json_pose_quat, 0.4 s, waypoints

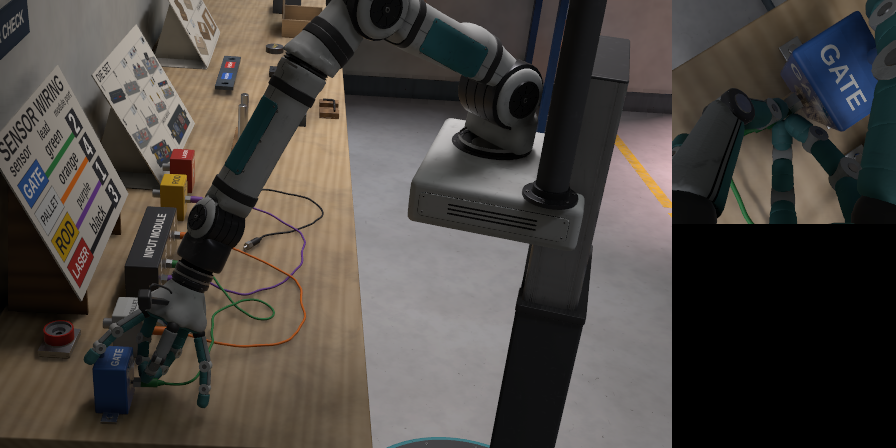R 474 551 52, 23 49 -84, 44 -82 -36, 6, tips 0 -8 144, 89 -31 145, 2 10 145, -9 10 146, -90 -30 145. Base. Camera -66 1552 902, 23 -86 -46, -96 -29 7
{"arm": {"position": [0.474, 0.551, 0.052], "rotation": [0.227, -0.940, -0.191, -0.168], "gripper": 0.006, "thumb": [0.000, -0.008, 0.144], "index": [0.089, -0.031, 0.145], "middle": [0.002, 0.010, 0.145], "ring": [-0.009, 0.010, 0.146], "little": [-0.090, -0.030, 0.145]}, "base": [0.000, 0.000, 0.000]}

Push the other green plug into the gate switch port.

{"arm": {"position": [0.488, 0.555, 0.054], "rotation": [0.227, -0.941, -0.183, -0.172], "gripper": 0.008, "thumb": [0.000, 0.013, 0.128], "index": [0.090, -0.029, 0.145], "middle": [-0.007, -0.009, 0.129], "ring": [0.006, -0.008, 0.130], "little": [-0.090, -0.029, 0.145]}}
